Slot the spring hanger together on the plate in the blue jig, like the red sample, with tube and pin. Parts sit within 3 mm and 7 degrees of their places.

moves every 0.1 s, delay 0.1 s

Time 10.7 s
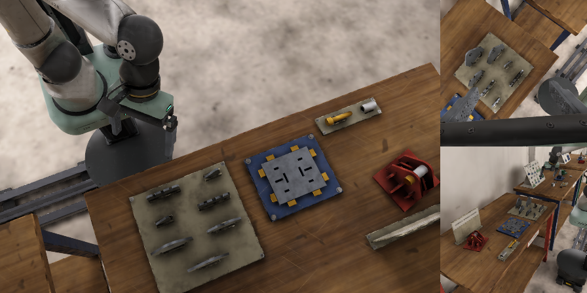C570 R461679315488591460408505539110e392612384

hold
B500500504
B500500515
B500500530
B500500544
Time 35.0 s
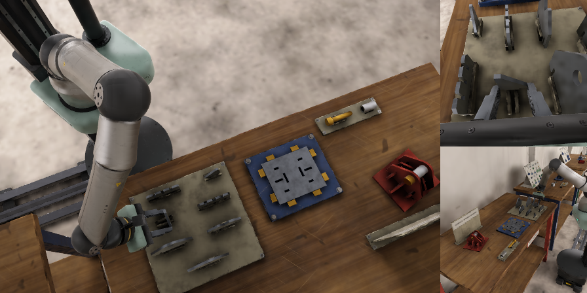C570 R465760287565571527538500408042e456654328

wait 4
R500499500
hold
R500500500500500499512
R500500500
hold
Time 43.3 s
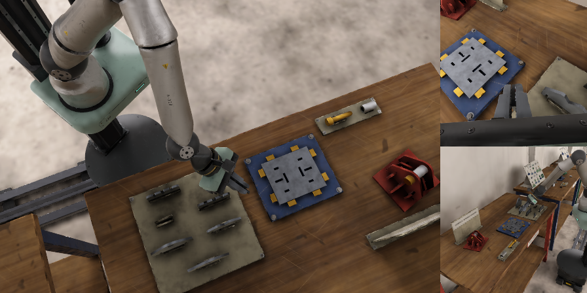C570 R521742306566571475465500407006e459632377

R547501518500482500500
R547502519500482499500
R547502519500483499500
R546501518500483500500e519520496
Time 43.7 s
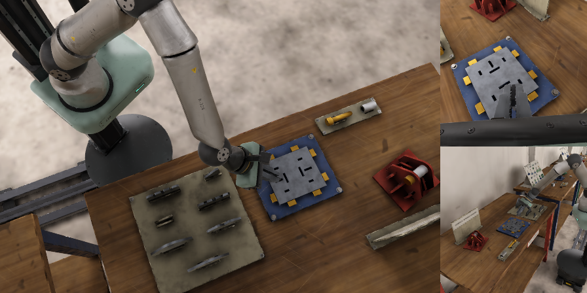C570 R542743315571570494492500400006e465638374

R541502517500482500500
R535503515500482499500
R528504511500484499500
R522506510500487500500
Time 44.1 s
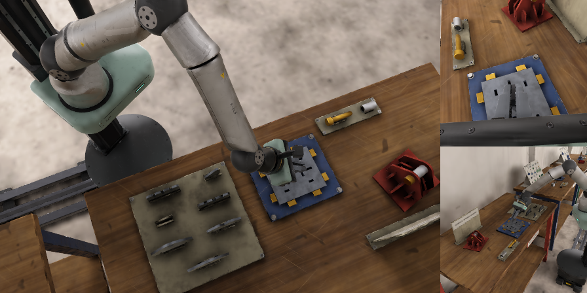C570 R560744322570570513519499402006e473647371

R519512509500489500500
R519517508500491499500
R513518505501493499500
R505514502501495500500
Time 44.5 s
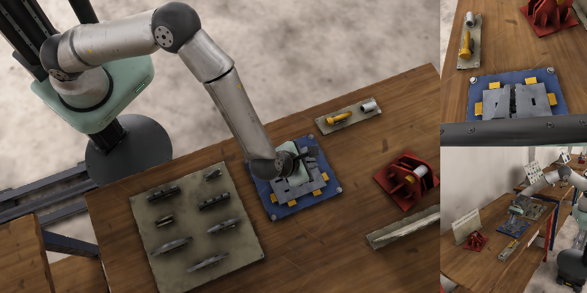C570 R568750326567570524535500406006e479656367

R501508501500497500500
hold
hold
hold
R500501500
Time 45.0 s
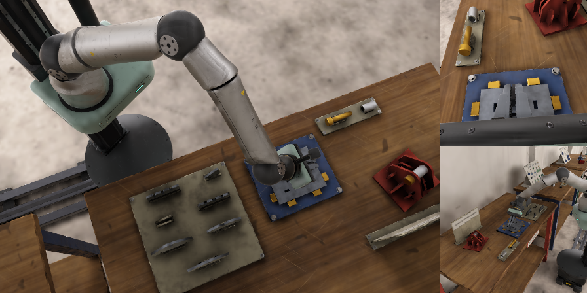C570 R569753327566570527538500408006e481660365

R499503500
R499505500
R500505500
R500504500
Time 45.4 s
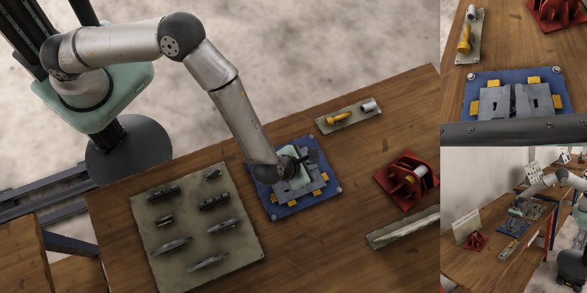C570 R568755327566570527538500408006e481660365

R500504499
R500504500
R500504500
R500504500
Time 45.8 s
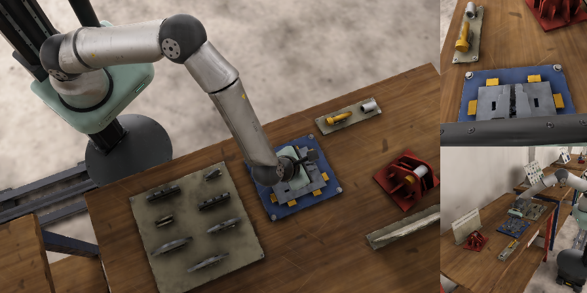C570 R569757327566570527538500408006e482661365

R500503500
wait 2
R500502500500500500513
R500501500
hold
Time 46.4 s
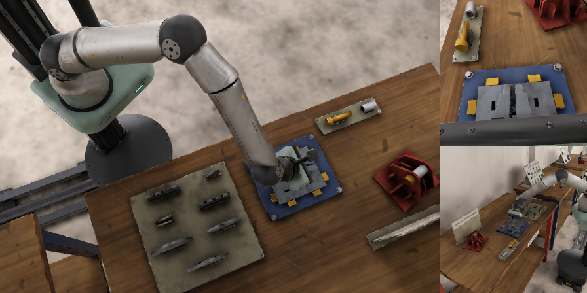C570 R569757326566570527538500408018e482662365

hold
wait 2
R497492499500500500510
R494484497
R492478496
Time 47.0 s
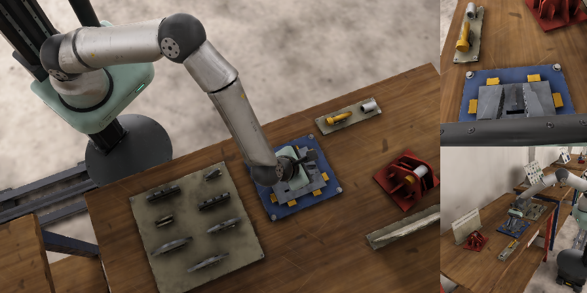C570 R568755326566570527538500408029e481661365

R492476496
R493480498
R494485499
R488487499
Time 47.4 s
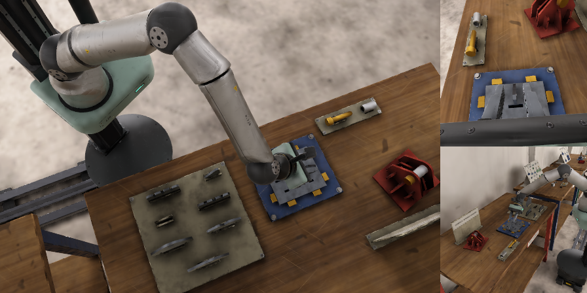C570 R564746325566570527538500408029e477654365

R478488499500500501500e490484506
R465491499e487481506
R456496499499500501500
R451500497499500502500
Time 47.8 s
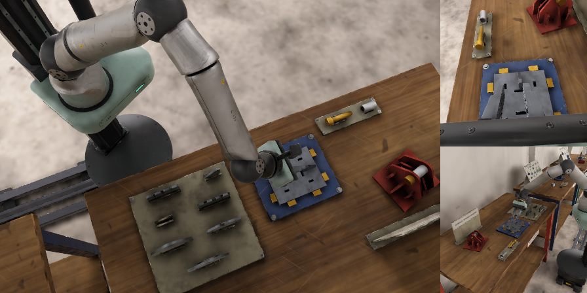C570 R552741324566571527538500407029e472647367

R450502498
R450502498
R449502498500499501500
R449503497500499502500
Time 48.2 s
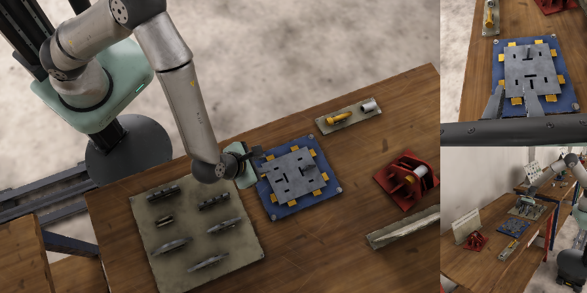C570 R530742323565572526538499407029e464638367

R449503497500500502500
R449503498499500502500
R452504498e488492496
R459508498500499502500
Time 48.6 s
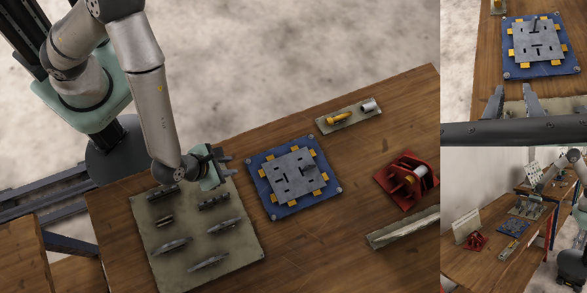C570 R507743322563573525538499407029e455632364

R467511499
R478512499500500501500
R489512499
R496508499
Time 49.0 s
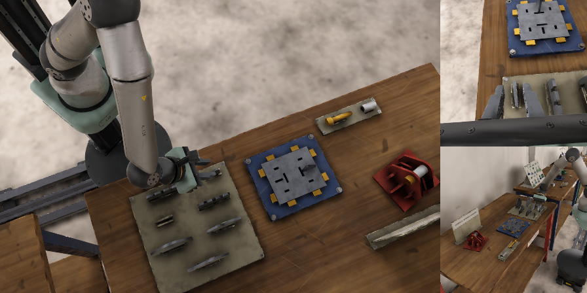C570 R494747321562574525538500408029e454632361

hold
R500500500
hold
R501501500
R502506501
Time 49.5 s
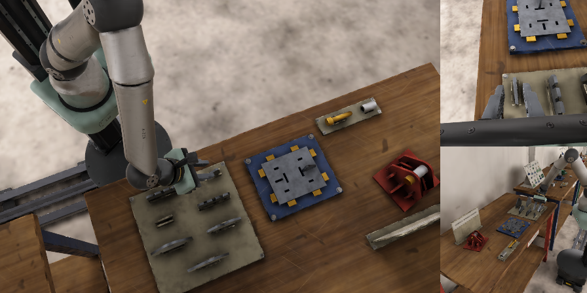C570 R494749321562574526538500408029e455633360

R504513501500500500492
R506518501
R507519502
R506516501
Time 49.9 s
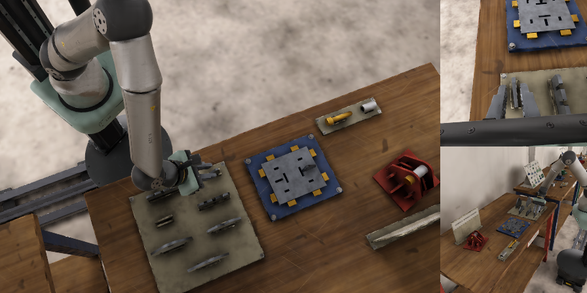C570 R496755321562574526538500408021e458636358

R504512501
R502507501
hold
hold
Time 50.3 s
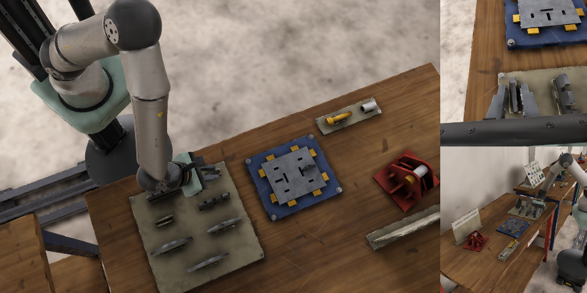C570 R498759322562574526538500408021e462640356

R500500500500499500480
hold
hold
R500500500
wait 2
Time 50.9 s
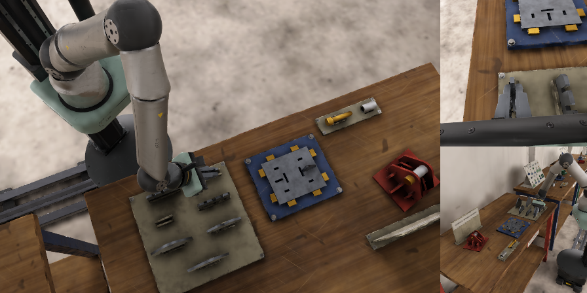C570 R497759322562574526539500408005e462640356

R500493500
R500487500
R501486500e494491509
R504486499e495493510
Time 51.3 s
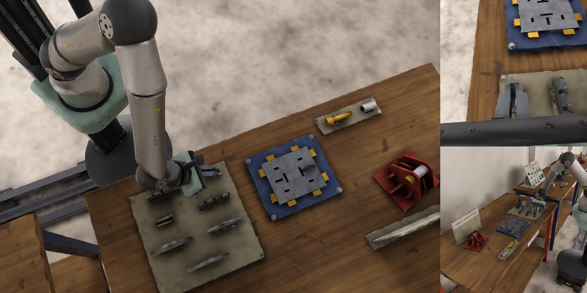C570 R498756322562574526539500408005e460638357

R514485499
R526485497
R538490496
R545495495
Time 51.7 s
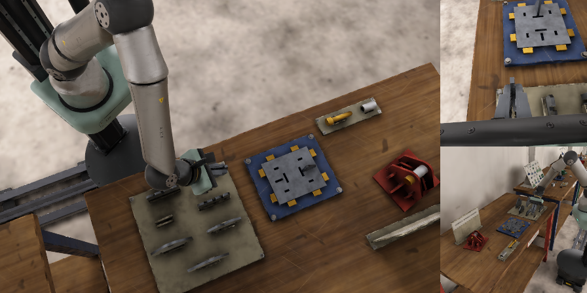C570 R506750321561574526539500408005e459636361

R549498495500501500500
R550500495
R549501495e520518502
R547503494e520520501
